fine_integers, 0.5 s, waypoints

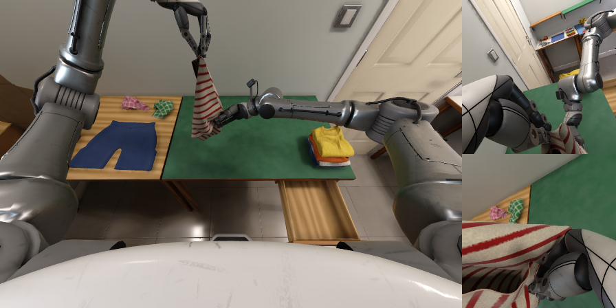R 606 62 1035, -42 87 -25, 77 20 -61, 0, tips 18 49 135, 26 57 136, 6 44 131, -11 51 131. L 634 92 1285, -13 -15 -98, -37 92 -9, 0, tips 17 -43 135, 25 -55 136, 9 -52 136, -11 -51 131. Base. Head 0 56. Camera 129 1 1497, 55 0 -83, 0 -100 0
60634,6180,103454,-14387,-11366,-3096,0,1818,4877,13469,2629,5650,13645,552,4424,13051,-1134,5117,13150,63403,9168,128490,5564,-29289,1854,0,1727,-4343,13511,2523,-5486,13595,870,-5246,13579,-1129,-5112,13147,0,0,0,25,9785

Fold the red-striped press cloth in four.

59541,130,103250,-14091,-12696,-5129,0,2277,8654,11423,1891,3110,12400,575,4248,12905,-1134,5195,13154,62162,9709,126934,8890,-28587,2093,35,2312,-8356,11326,1922,-3194,12526,497,-4006,12913,-1130,-5187,13145,4,7,0,27,9784
